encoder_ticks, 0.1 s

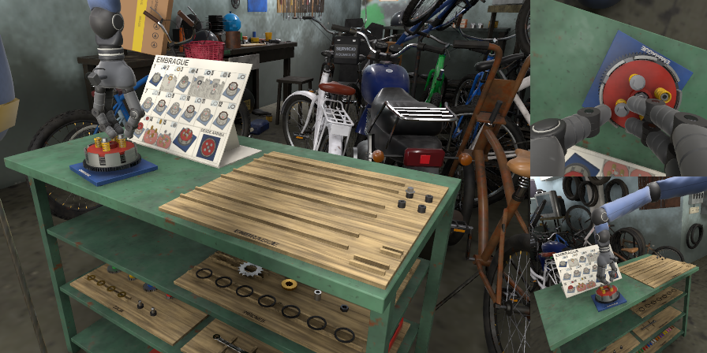R joints 88 8 -104 87 -76 -2 85, 751 118 114, 1 0 -100, 12 99 0, 18, tips 0 -21 176, 15 20 178, -15 20 178. Torso joints 787. Base. Camera -171 -511 403, 90 24 -37, 25 -97 0
3048,2140,866,3034,1186,2025,3019,18,0,-21,176,15,20,178,-15,20,178,787,0,0,2048

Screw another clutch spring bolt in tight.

3072,2135,826,3037,1224,2052,2741,19,0,-21,176,15,20,178,-15,20,178,789,0,0,2048
